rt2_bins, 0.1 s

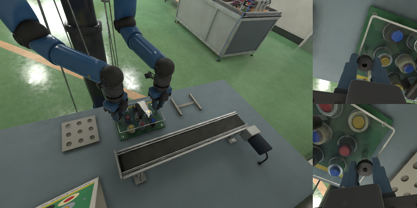R 348 109 76, 0 0 -100, 73 -69 0, 26. L 323 300 78, 1 0 -100, 26 -97 0, 26. Base. Camera 729 117 614, -59 26 -76, 27 96 12

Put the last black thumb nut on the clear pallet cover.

0 129 128 128 128 128 88 255 128 127 128 129 129 87 255 128 128 128
